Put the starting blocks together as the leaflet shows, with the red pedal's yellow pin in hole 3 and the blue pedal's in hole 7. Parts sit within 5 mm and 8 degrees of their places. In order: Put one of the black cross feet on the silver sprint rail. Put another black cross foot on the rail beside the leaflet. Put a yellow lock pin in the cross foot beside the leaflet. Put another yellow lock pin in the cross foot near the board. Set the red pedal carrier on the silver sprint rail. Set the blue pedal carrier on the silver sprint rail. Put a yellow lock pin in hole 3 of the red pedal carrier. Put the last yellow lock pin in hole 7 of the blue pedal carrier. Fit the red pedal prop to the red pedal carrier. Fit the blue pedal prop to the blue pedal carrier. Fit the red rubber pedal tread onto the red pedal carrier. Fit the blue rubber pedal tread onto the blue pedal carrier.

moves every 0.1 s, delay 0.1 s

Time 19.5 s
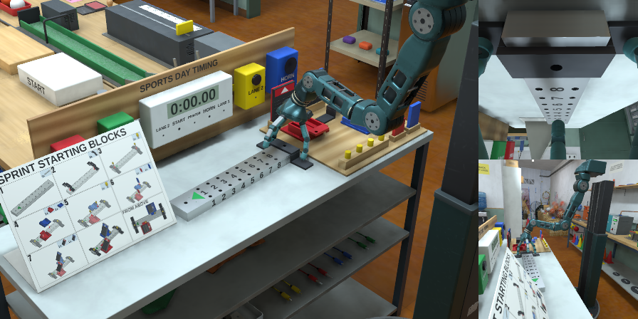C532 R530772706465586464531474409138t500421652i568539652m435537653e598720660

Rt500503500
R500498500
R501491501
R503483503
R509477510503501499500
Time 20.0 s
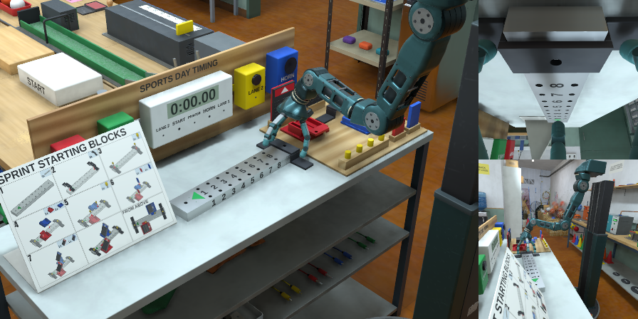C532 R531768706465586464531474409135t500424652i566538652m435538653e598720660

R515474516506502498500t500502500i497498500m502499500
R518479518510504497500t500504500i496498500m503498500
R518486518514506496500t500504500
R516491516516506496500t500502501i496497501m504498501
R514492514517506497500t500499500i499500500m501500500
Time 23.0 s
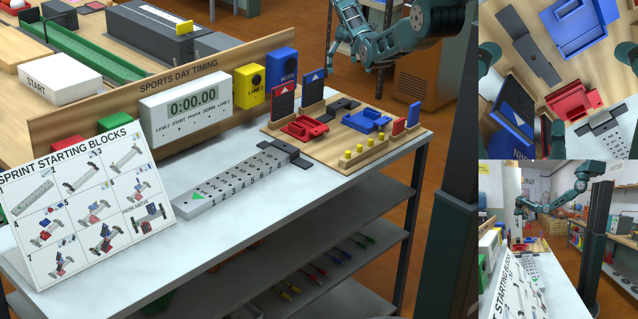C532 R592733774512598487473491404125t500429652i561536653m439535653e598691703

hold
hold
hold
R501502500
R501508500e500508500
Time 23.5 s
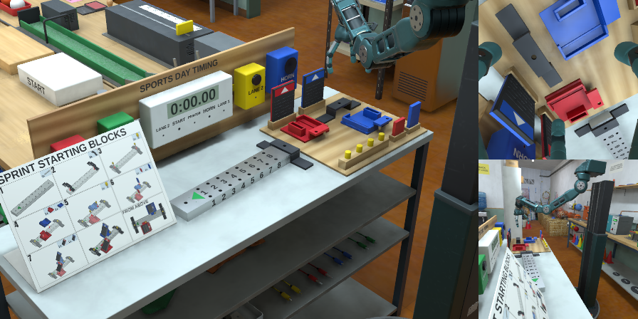C532 R592733774512599488473491404125t500429652i561536653m439535653e598691702

R500516500e499516500
R499522500e499521500
R499526500e500522499
R500524500e500521499
R500520500e500520500
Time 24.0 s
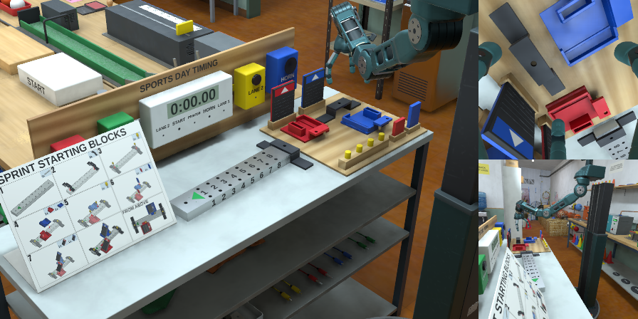C532 R592744774512599487473491404125t500429652i561536653m439535653e598700702

R500518500e499520500
R500520499e500521500
R500519500e500520500
R500514500e499518501
R500506500e499511501
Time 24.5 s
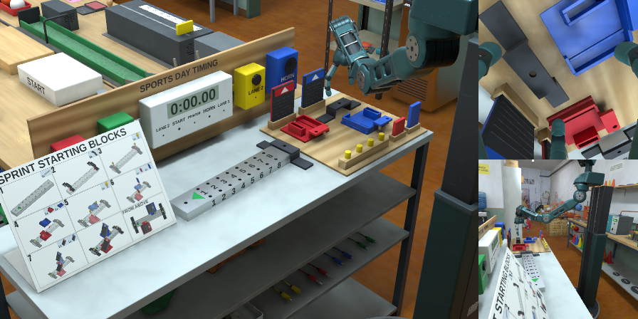C532 R592755774512599488473491404125t500429652i561536653m439535653e598713702

hold
hold
hold
hold
R501509500500500499500
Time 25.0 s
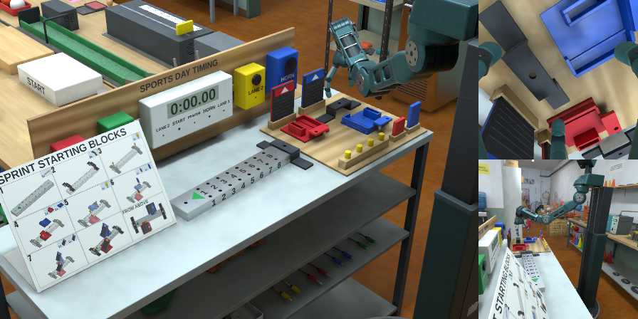C532 R592756774512599488473491404125t500429652i561536653m439535653e598714703

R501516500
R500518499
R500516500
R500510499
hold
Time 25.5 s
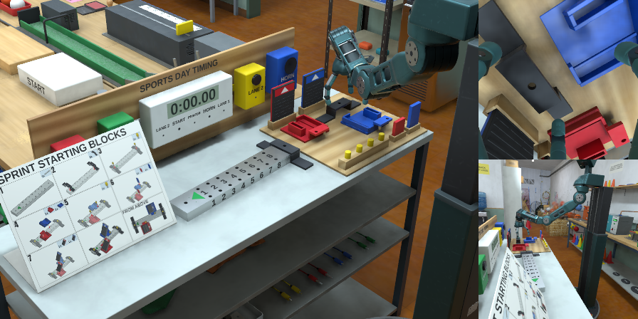C532 R592763773512598487473491404125t500429652i561536653m439535653e598715701

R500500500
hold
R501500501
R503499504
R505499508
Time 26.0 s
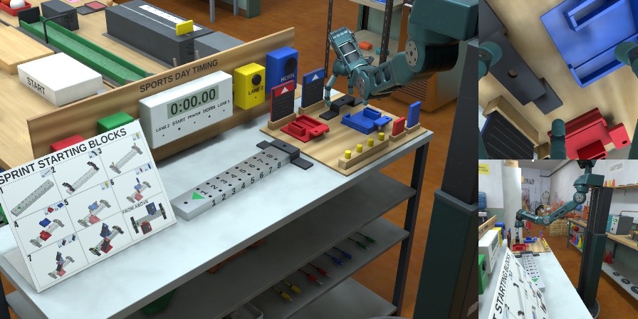C532 R593763774512598487473491404125t500429652i561536653m439535653e599715702

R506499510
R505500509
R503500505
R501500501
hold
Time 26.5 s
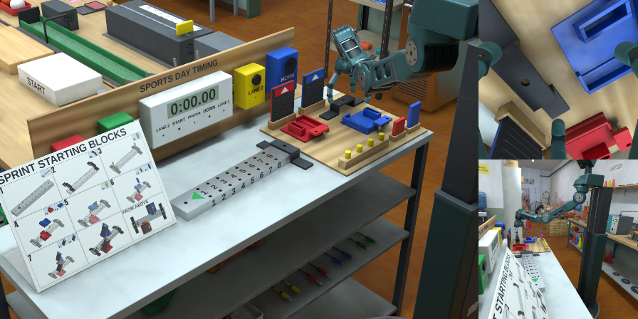C532 R595763778512598487472491404125t500429652i561536653m439535653e599711704

hold
R502503504
R504507507
R503511506
R502514503t500504500i499499500m502499500
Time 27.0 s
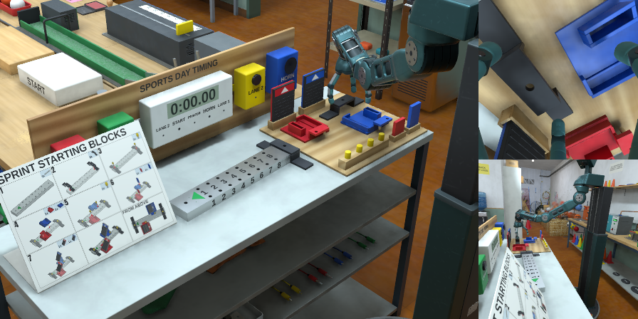C532 R596766780512598487473491404125t500429652i561536653m439535653e600709706

R501513501500500499500t500510500i494496500m507496500
R500511500t500512500i491495500m510494500
Rt500509500i491495500m510494500
R500502500t500502500i492495500m504498500
R500501500t500497500i497498500m505497500
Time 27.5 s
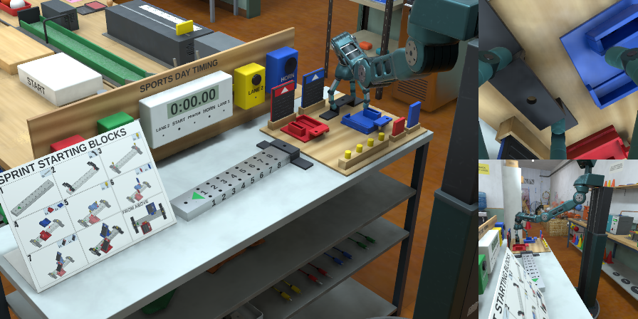C532 R596770780513598487473491404105t500439652i551530653m446531652e600708707

Rt500503501i492495500m512493500
Rt500510501i487492500m518490500
R499500501t500512501m515491500
R499501501t500521499i486492498m520488498
R499501501t500521498i490494497m520488497
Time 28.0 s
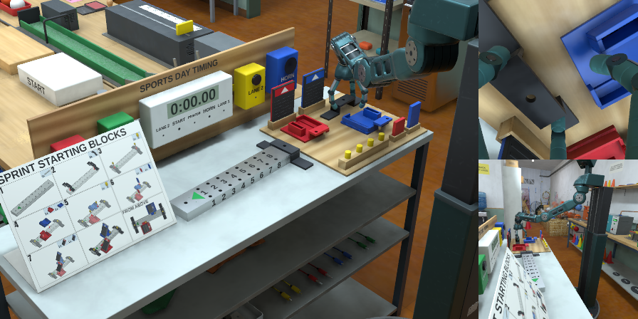C532 R596771780513598488472492404092t500438653i536521652m450529653e599708707

R499500500t500519499m520487498
R499498500i498499499m521486497
R500493500t500517499m522486497
R500487500m522486497
R500483500m522485497
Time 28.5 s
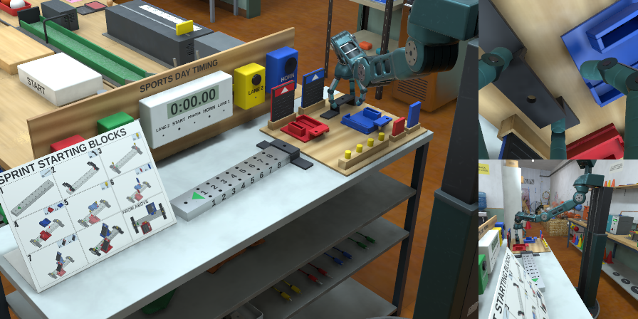C532 R596768781513598487472491404087t500439653i530517650m449530652e599708707

R500482500m522485497
R500487500m521485497
Rm521485497
Rm521485497
Rm521485497
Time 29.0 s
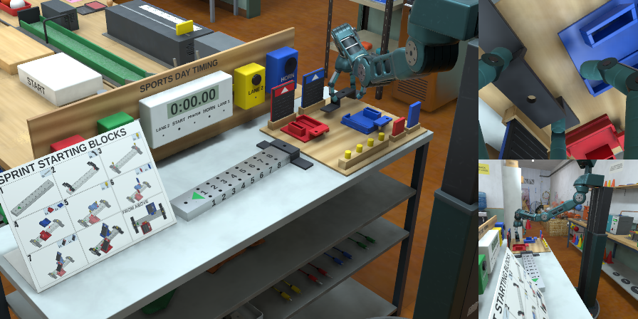C532 R596763780513598487472491404087t500439652i530517650m449530652e599708707

R499498499m521485497
R496494494m521485497
R492490487501499501500m521484497
R486487477502498502500m521484497
R481485468504497502500m521484497
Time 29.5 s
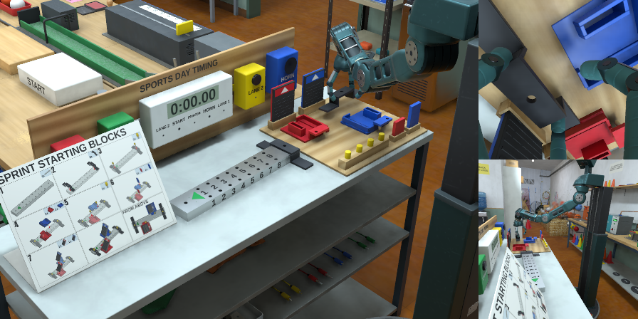C532 R592760775512599489474492404087t500439652i530517650m449530652e598714702

R478484462507494503500m521484497
R476484459510492505500m521484497
R477486460511490506500m521484497
R479487462512489507500m521484497
R479489464512488507500m521484497
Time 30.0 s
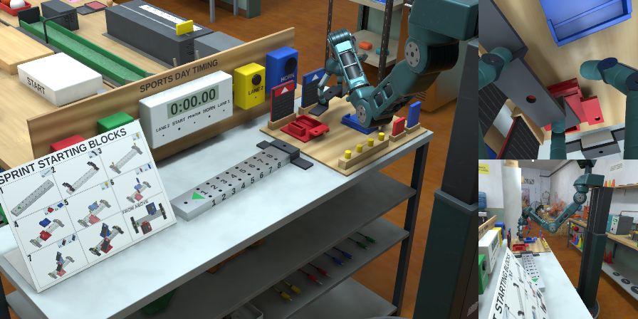C532 R580752754503599509490510401087t500439652i530517650m449530652e598733681

R478490465512488507500m520483497
R478491465512488507500m520483497
R476492463512487507500m520483497
R474493462511487507500m520483497
R473495460510487507500m520483497
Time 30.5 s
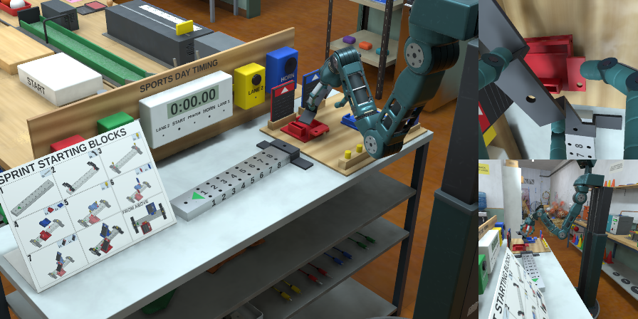C532 R566747735486594531510532406087t500439652i530517650m449530652e602744660

R471496459508486506500m520483497
R468497458505485504500t501517499m520483497
R467497458503484503500t501517499m520482497
R466498459501484502500t501517499m520482497
R465498460499485501500m520482497
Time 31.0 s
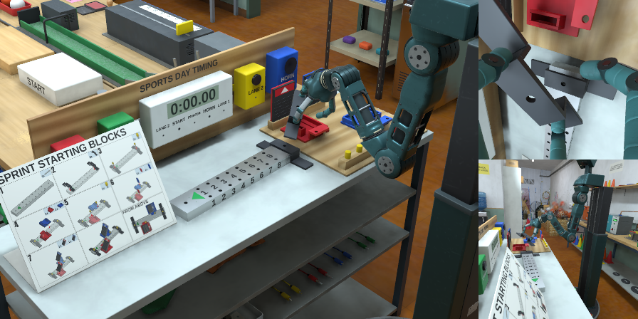C532 R548746712470589533534543416086t500440652i530517650m448530652e607747645

R465499460499485500500m520482497
R464499461500485500500m520482497
R463500461500485501500m520482497
R462501463499485501500t501516499m520482497
R461502464499485499500t501516499m520482497
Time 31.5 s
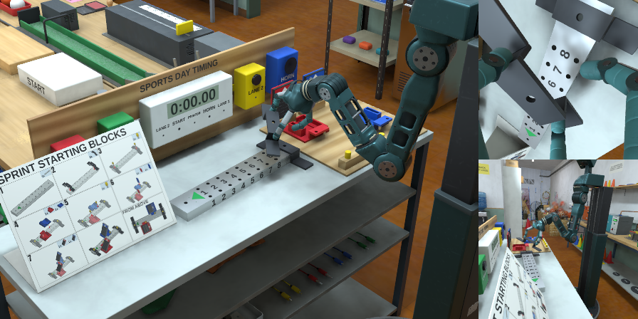C532 R528746690463590523556542429087t500440652i530517650m448530652e603747643

R460502464499485497500t501517499m520482497
R460502464498485494500t501517499m520482497
R460503465498486491500t501517499m520481497
R461504467498486489500t501517499m520481497
R462506469499486488500t501517499m520481497
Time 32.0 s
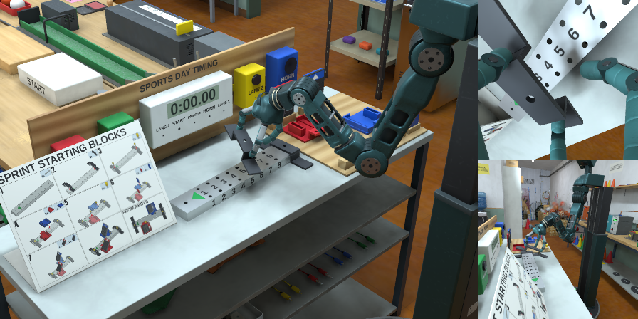C532 R506748670472595512579530447086t500440652i530517650m448530652e585742643

R462507470500487487500t501517499m520481497
R462509470501488487500t501517499m519481497
R462510471501488487500t501517499m519481497
R460511471501488488500t501517499m519481497
R458513470501490490500t501517499m519481497
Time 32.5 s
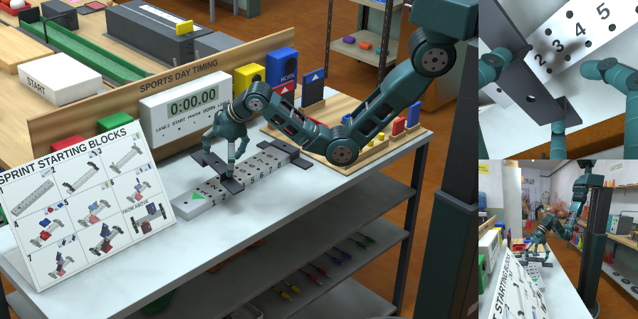C532 R485754653495599509594508468087t500440652i530517650m448530652e563729639

R460515470501493493500t501517499m519481497
R464516473500496496500t501517499m519480497
R473516480500498499500t501517499m519480497
R484514489t501517499m519480497
R493509495t501517499m519480497
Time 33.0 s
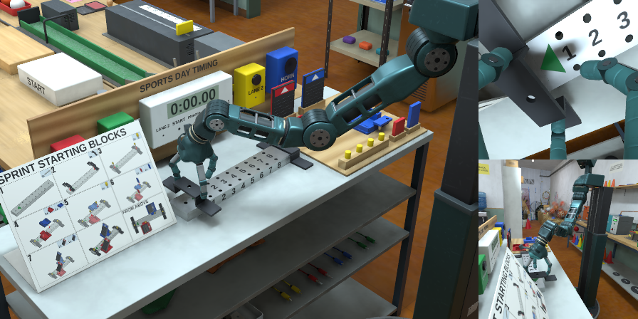C532 R469763640504599511597499475087t500439652i530517650m448530652e549715633

Rt501517499m519480497
Rt501517499m519480497
Rt501517499m518480497
Rt501517499m518480497
Rt501517499m518480497
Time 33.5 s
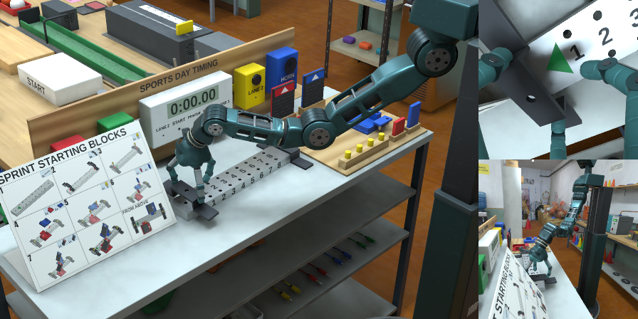C532 R468764640503599510597500475087t500440652i530517650m448530652e549715633

R500500501498500501500t501517499m518480497
R500500502496500504500t501517499m518480497
R500501502494499506500t501517499m518480497
R500502502493499506500t501517499m518480497
R500501502495500505500t501517499m518480497
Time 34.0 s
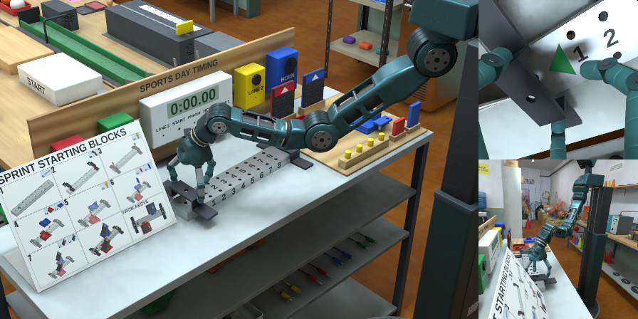C532 R468765641497600504597504476087t500440652i530517650m448530652e552718635

Rt501517499m518480497
R500499499499500501500t501517499m518480497
Rt501517499m517480497
Rt501517500m517480498
R501499500499500501500t501517500m517480498
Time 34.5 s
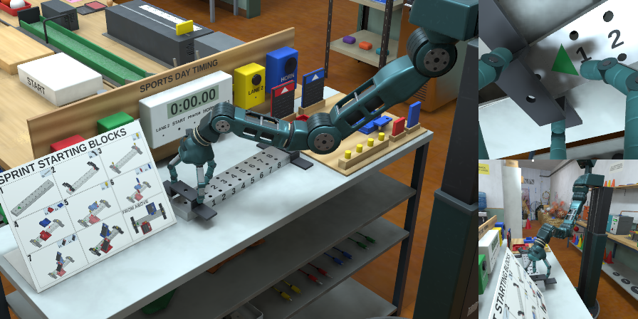C532 R468765641494600501597506475087t500440652i530517650m448530652e554720636

R501501500498499503500t501516500m517480498
R501503501497499503500t501517499m517480497
R500504501t501517499m517480497
R499503501t501517499m517479497
R499503501t501516499m517479498
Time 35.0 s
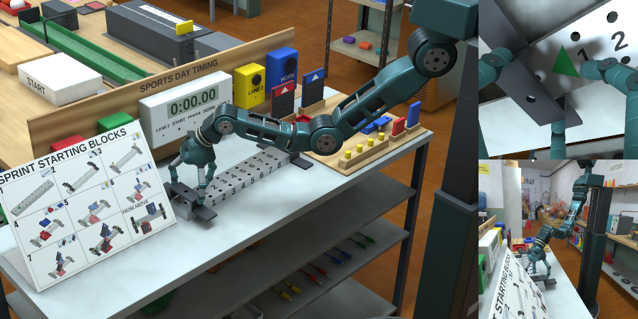C532 R468767641491600497597508476087t500440652i530517650m448530652e555722637

R499503501499500499500t501516499m517479498
R499504502497500497500t501516499m517479498
R499506502497500497500t501517499m517479498
R500510500498500499500t501517499m516479498
R501511499t501516499m516479498
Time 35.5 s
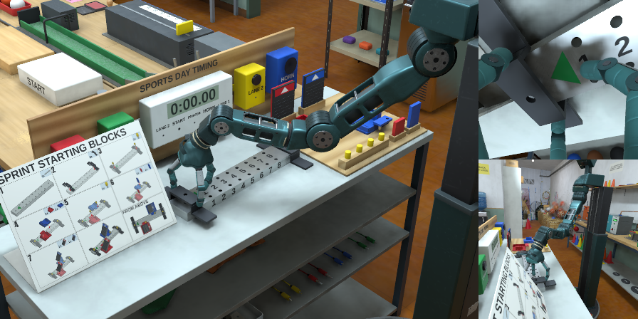C532 R467771641494600494597504476087t500440652i530517650m448530652e553720638

R501511500t501516499m517479498
R501510500t501516499i500501501m517479498
R500510499t501516499i501502502m517479498
Rt501516500i503503503m517479498
Rt501516500m517479498
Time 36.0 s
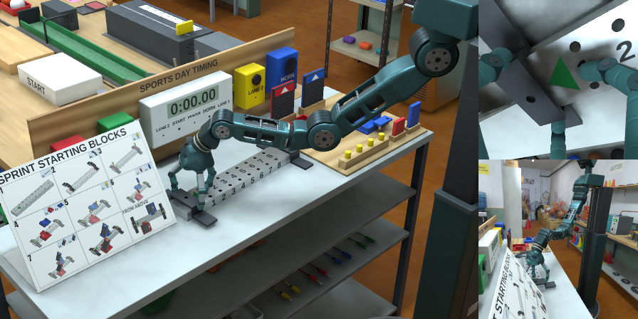C532 R468773642494600495597505475086t500440652i529517648m448530652e553720638

Rt501516499i503502503m517479497
R500506499t501517499m516479498
R500500499t501517499m516479498
R500494500t501516499m516479498
R501488500t501516499i502501502m516479498
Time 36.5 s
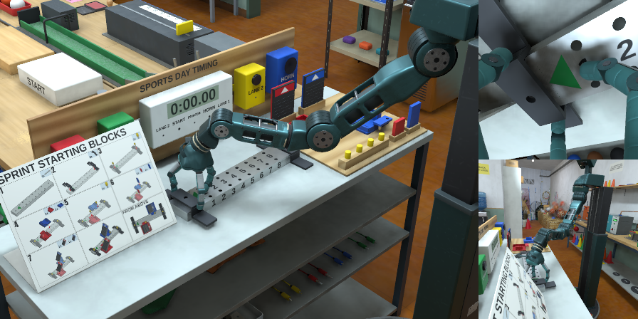C532 R467772641495600494597504476087t500440652i531518650m448530652e553720638

R501483501500500501500t501516499i499500500m516479498
R501483501t501516500m516479498
R501487500t501517500m516479498
R500493500t501517499m516479498
Rt501517499m516479498
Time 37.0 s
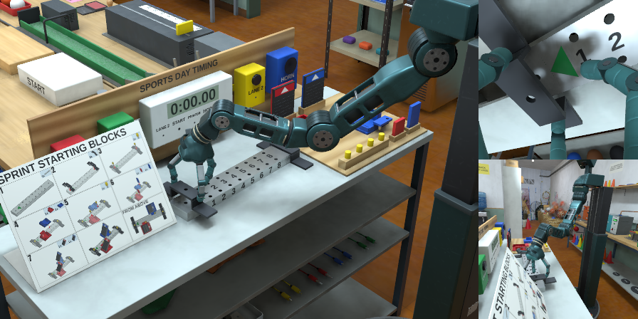C532 R468765642494600495597504476087t500440652i530517650m448530652e553720638

Rt501517499m516479498
Rt501516499m516479498
R501499499501500501500t501516499m516479498
R501501498502500504500t501516499m516479498
R501503497502500504500t501516499m516479498
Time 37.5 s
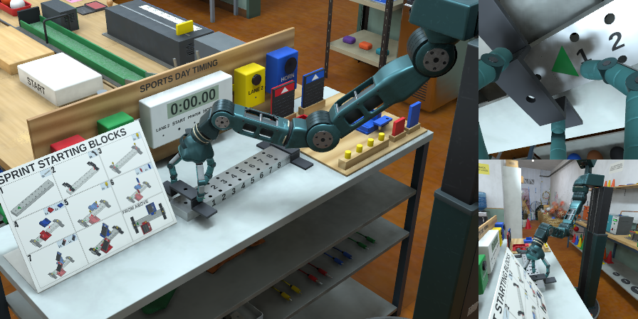C532 R468765641492600496597507476087t500440652i530517650m448530652e554721638

R502505498501500502500t501516499m516479498
R500504500t501516499m516479498
R499503502t501517499m516479498
R499503502499500499500t501516499m516479498
R499505502497500497500t501516499m516479498
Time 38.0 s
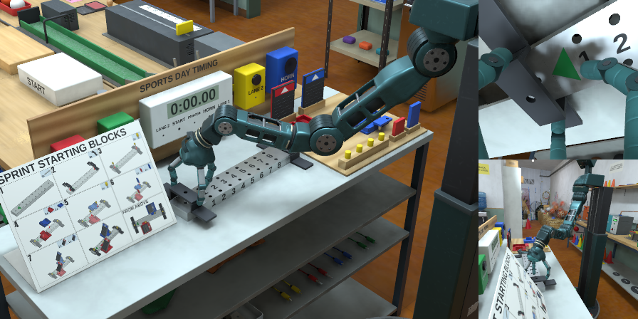C532 R467768641491600497597508476087t500440652i530517650m448530652e555722638

R499507501497500497500t501516499m516479498
R500509500498500499500t501516500m516479498
R501511500t501516500m516479498
R501511500t501516500m516479498
R501511500t501517499i500501501m517479498
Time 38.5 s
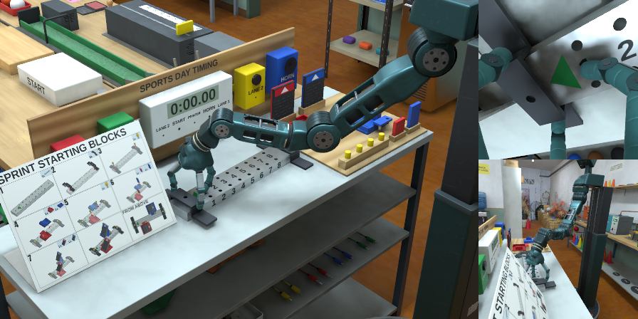C532 R467772642494600494597505476086t500439652i530517649m448530652e554720638

R500510499t501517499i502502502m517479498
Rt501517499i503503503m517479498
Rt501516500m517479498
Rt501516500m517479498
R500506499t501516500m516479498
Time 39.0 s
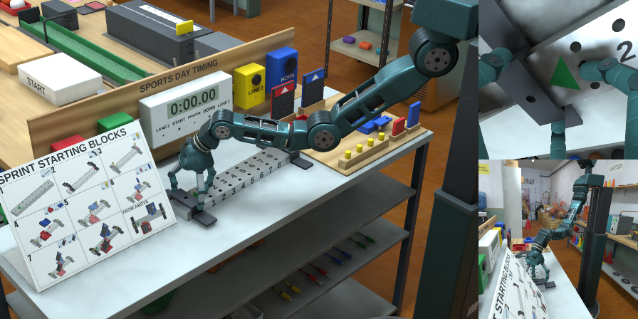C532 R468773642494600495597505475086t500439652i529517648m448530652e553720638

R500501499t501517499m516479498
R500494500t501517499m516479498
R500488500t501517499m516479498
R501484500500500501500t501516499i499500500m516479498
R502483500t501516500m516479498
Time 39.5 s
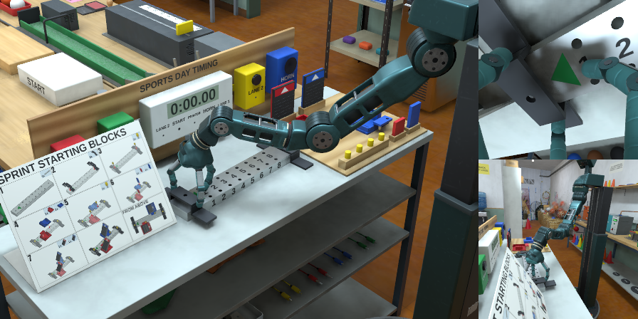C532 R467769642494600495597505476088t500440652i531518651m448530652e554720638

R502487500t501516500m516479498
R500493501t501516499m516479498
Rt501517499m516479498
Rt501517499m516479498
Rt501516499m516479498
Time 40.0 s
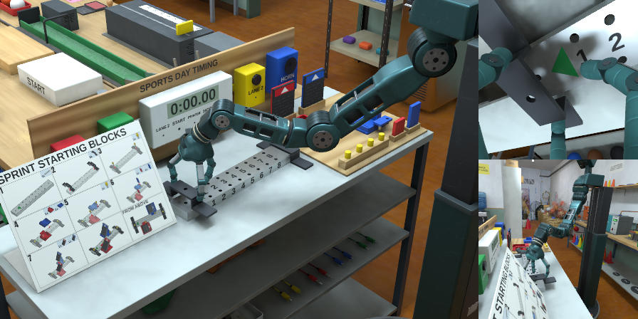C532 R468765642494600495597505476087t500440652i530517650m448530652e553720639

R501500499501500502500t501516499m516479498
R501502497502500504500t501516499m516479498
R502503496501500505500t501516499m516479498
R501504498t501516499m516479498
R500504500t501516499m516479498
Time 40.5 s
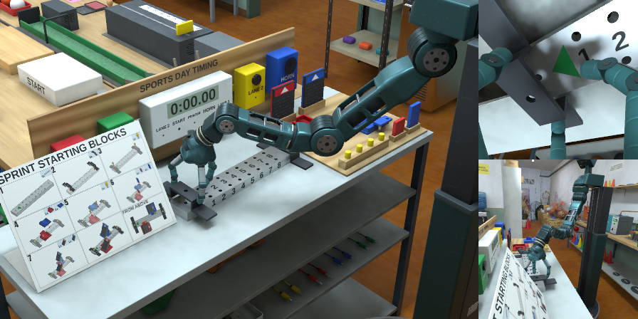C532 R468767641488599496596510476087t500440652i530517650m448530652e557723638

R499503501t501516500m516479498
R499503502499500499500t501516500m516479498
R499504502497500497500t501516499m516479498
R500507501497500497500t501517499m516479498
R500509501t501517499m516479498
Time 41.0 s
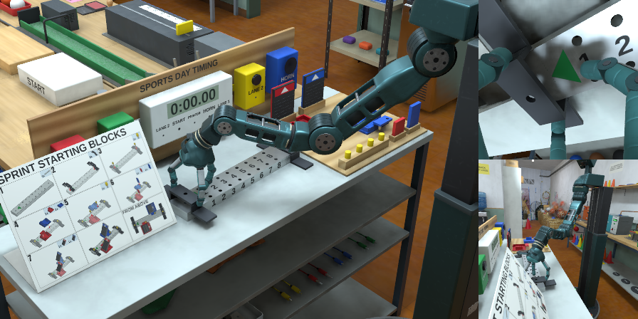C532 R467770641492599494597506475087t500440652i530517650m448530652e555721639

R500511500t501516499m516479498
R500511500t501516499m516479498
R501512499t501516500i500501502m517479498
R500511499499500500500t501516500i501502502m517479498
Rt501516500i502502503m517479498
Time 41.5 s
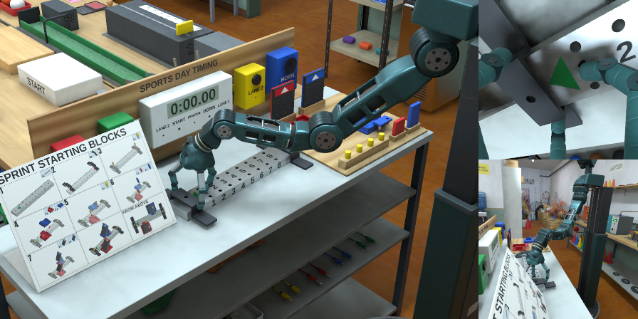C532 R468772642492599494597507475086t500440652i529517648m448530652e554721639

Rt501516499i503502503m517479498
Rt501517499i503502503m517479498
R500508499t501516499m517479498
R500502499t501516499m517479498
R500495499t501516499m516479498
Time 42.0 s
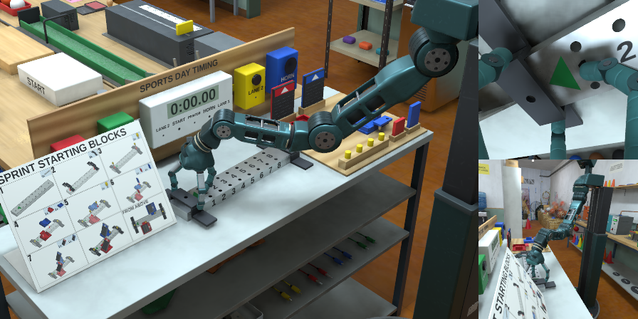C532 R467772642492600494597506475086t500440652i530517649m448530652e554721639

R500489500t501516499m516479498
R501484501500500501500t501516499i499500500m516479498
R502483501t501516500m516479498
R502486500t501516500m516479498
R500493500t501516500m516479498
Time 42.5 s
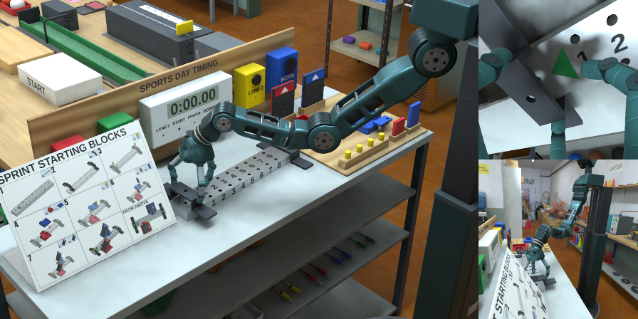C532 R468766642492600494597506475087t500439652i530518650m448530652e554721639

Rt501517499m516479498
Rt501517499m516479498
Rt501517499m516479498
R501500499500500502500t501516499m516479498
R502502498501500504500t501516499m516479498
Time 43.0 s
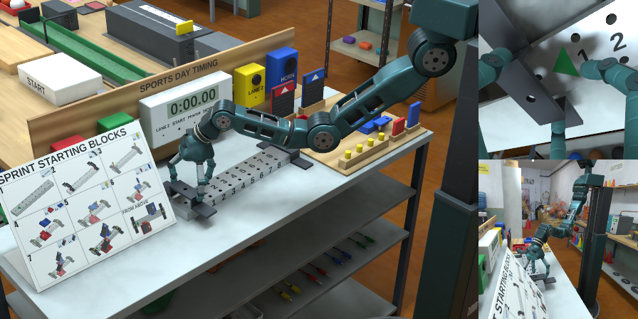C532 R467765642491599494597507475087t500440652i530517650m448530652e555721639

R502503497501500505500t501516499m516479498
R501504498t501516499m516479498
R500504500t501516499m516479498
R499503501t501516499m516479498
R499503502499500499500t501516500m516479498
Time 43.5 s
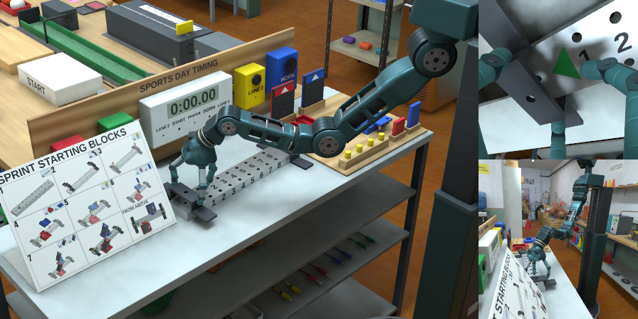C532 R468768641487599495596511475087t500440652i530517650m448530652e557724638

R499504502497500497500t501516500m516479498
R499506501497500497500t501516499m516479498
R500510501498500499500t501517499m516479498
R501512500t501517499m516479498
R501511500t501516499m516479498
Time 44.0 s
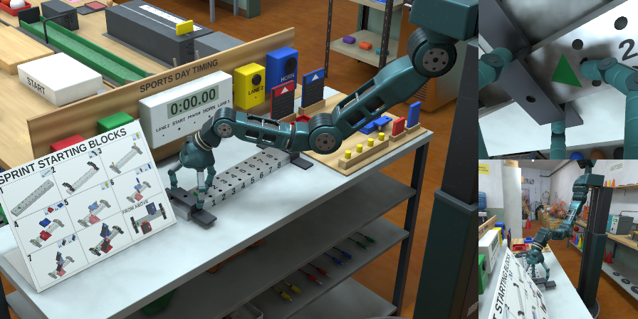C532 R467772642490599492597507475086t500440652i530517649m448530652e555722639

R500513499t501516500i501502502m517479498
Rt501516500i503503503m517479498
Ri503502503m524486497
hold
hold
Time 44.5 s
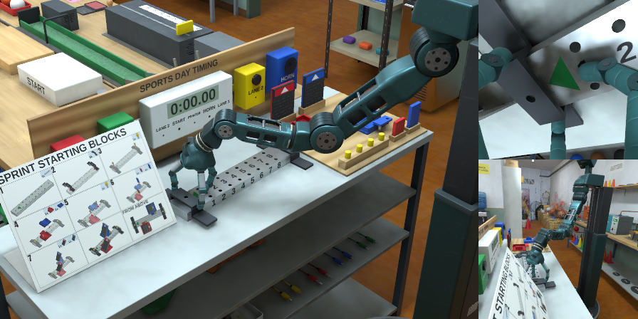C532 R468772642491599493597507475085t500439652i529517647m449530652e555722639

R499504499
R500498499
R500492500499500501500
R501486500500500501500i500500501
R502482501
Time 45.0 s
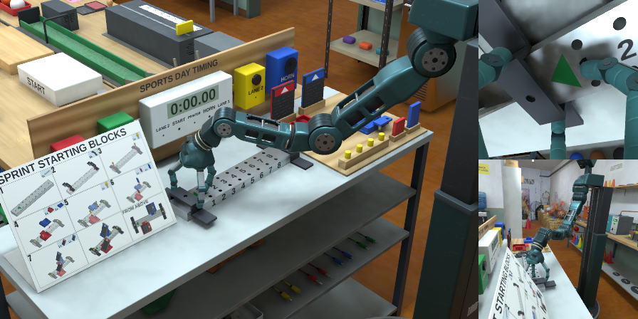C532 R467771642491599492597507475087t500439652i531518650m449530652e555722639

R502483501
R501491501500501500500
hold
hold
hold
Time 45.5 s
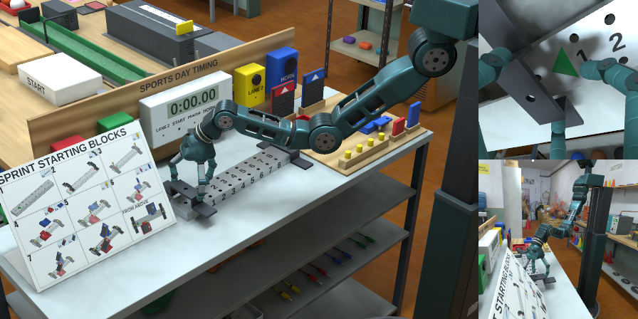C532 R468766642491599493596507474086t500439652i530517650m449530652e555722639

R501499497501499503500
R501500496501499506500
R501504497
R501506499
R500505501
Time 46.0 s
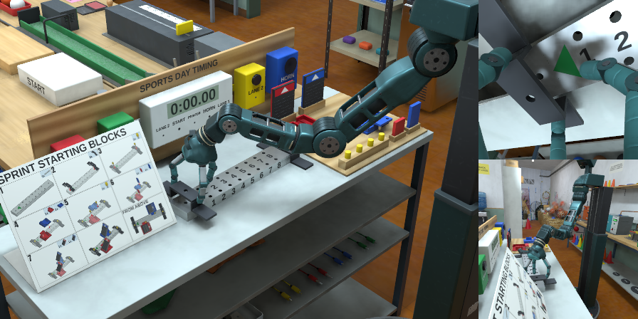C532 R468767641486599494596512475086t500439652i530517650m449530652e558725638

R499503502
R499503502498500498500
R499505501497500496500
R498505500499500496500
R498503498503500496500
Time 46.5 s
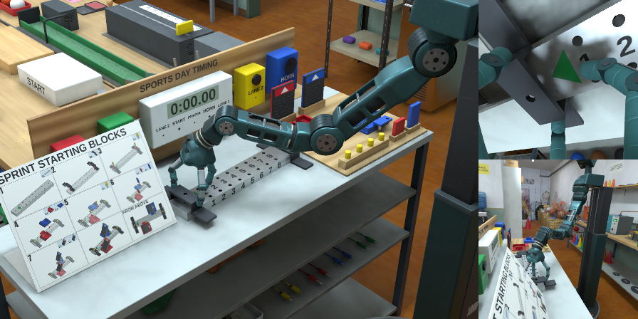C532 R467770641491599492597507475086t500439652i530517650m449530652e555722639

R498502497505500495500
R498502497506500495500
R499502498505500495500
R499501498504501496500
R498500498504500496500
